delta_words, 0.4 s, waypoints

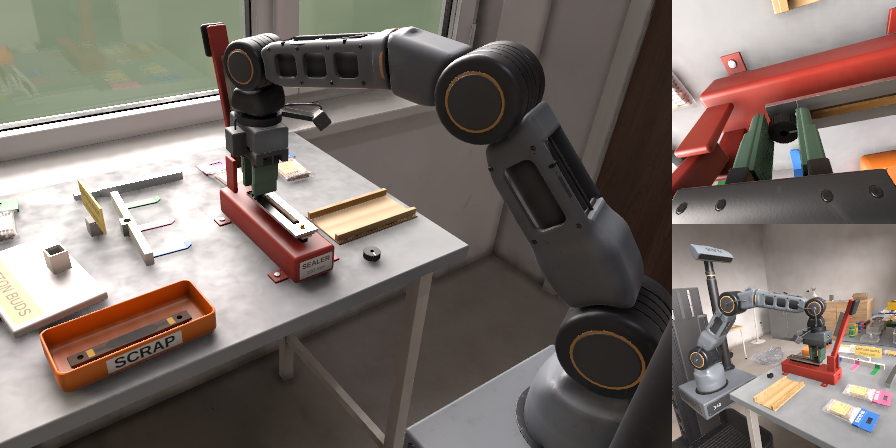R -100 417 792, 0 100 -1, 53 0 -85, 25. Camera 504, 3 53 85, 100 -5 0

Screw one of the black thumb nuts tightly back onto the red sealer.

R right 1 away 1 cw 46 tipright 1 open 15
